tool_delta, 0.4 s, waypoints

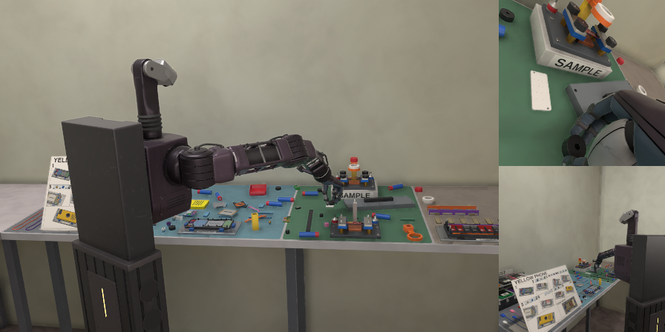R 268 622 1754, 0 100 0, 83 0 56, 19, tips 13 22 104, 20 54 105, 5 54 105, -8 34 49, -18 34 44. Base. Camera 669, -1 26 97, 100 5 0

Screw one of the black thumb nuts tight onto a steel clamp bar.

R399522449499499500484t501508498i499496499m500498499r500500500l500501499 B500500500
